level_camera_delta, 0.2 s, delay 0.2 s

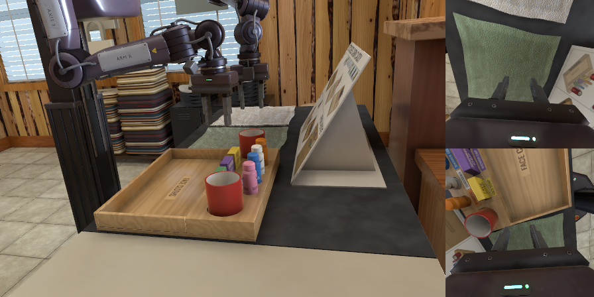R -32 224 871, 0 100 -1, -88 0 48, 44. L 67 232 1058, -2 100 -7, 98 0 -19, 46. Base. Camera 341, -3 33 95, 100 9 0

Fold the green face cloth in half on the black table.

R582522524501475500497 L560526542505506498496 B500500500
